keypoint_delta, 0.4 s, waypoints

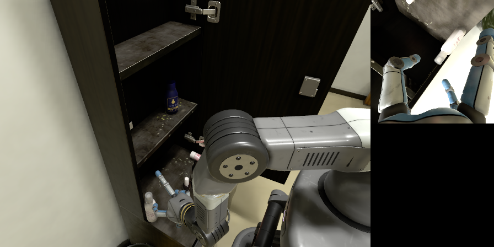R -53 655 408, -51 54 67, -80 0 -61, 66, tips 0 -40 123, 96 0 109, 0 39 123, -96 0 108. Camera 854, 1 64 77, 100 -1 0

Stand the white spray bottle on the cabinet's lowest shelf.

R482548484504500503496500497t500500500i500500501m500500501
